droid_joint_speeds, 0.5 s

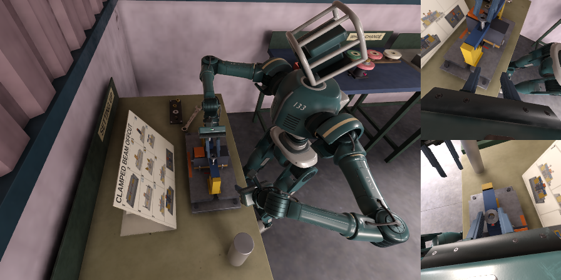R joints 90 37 -92 109 -87 42 -5, 458 26 181, 18 70 -69, 97 -25 0, 31. L joints 77 73 -75 110 -54 67 -60, 408 206 185, -1 -72 -69, -100 1 0, 44. Torso joints 465. Base. Camera 712 516 896, -29 -60 -75, -92 38 5

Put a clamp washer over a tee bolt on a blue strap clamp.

[-0.04, 0.00, -0.02, 0.00, -0.05, -0.04, 0.00, 1.00, 0.00, 0.00, 0.00, 0.00, 0.00, 0.00, 0.00, 0.60, 0.000, 0.000, 0.000, 0.000]
